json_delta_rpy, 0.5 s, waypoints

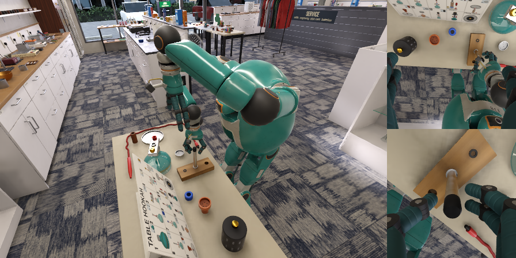R 339 18 155, 0 0 -100, 75 -66 0, 34, tips 0 -26 146, 12 25 147, -12 25 146. L 463 171 492, -1 0 -100, 0 -100 0, 126, tips 0 75 145, 12 -74 147, -12 -74 147. Base. Camera 614 698 818, -30 -76 -58, -92 40 -4

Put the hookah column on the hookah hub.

{"right": {"position": {"x": 0.2, "y": -0.2, "z": -21.5}, "rotation": {"roll": 0.6, "pitch": -0.2, "yaw": -0.1}, "thumb": {"thumb_x": 0.0, "thumb_y": -0.1, "thumb_z": 0.1}, "index": {"index_x": 0.0, "index_y": -0.2, "index_z": 0.1}, "middle": {"middle_x": 0.0, "middle_y": 0.4, "middle_z": 0.5}}, "left": {"position": {"x": -0.4, "y": -0.5, "z": 1.1}, "rotation": {"roll": 0.1, "pitch": -0.4, "yaw": -0.1}}, "base": {"forward": -0.6, "left": -0.4, "turn_left": 0.0}}
